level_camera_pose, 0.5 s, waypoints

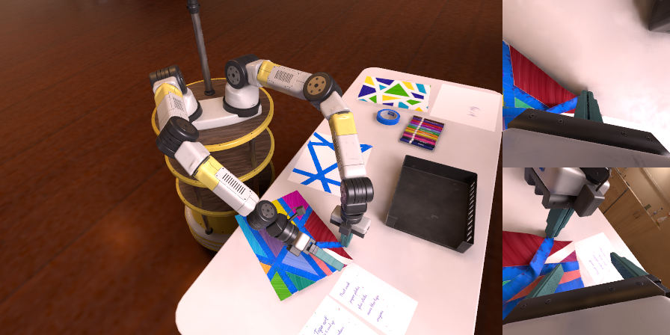R 183 872 448, 78 55 -30, 24 -71 -66, 107. L 258 910 534, 3 100 -3, 80 -4 -60, 1. Camera 929, -5 70 71, 100 7 0
R546718362578555470524429434107 L564728383503600497580496440001

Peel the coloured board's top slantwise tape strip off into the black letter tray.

R545723361576556467546418467110 L565728384503600497580496440000
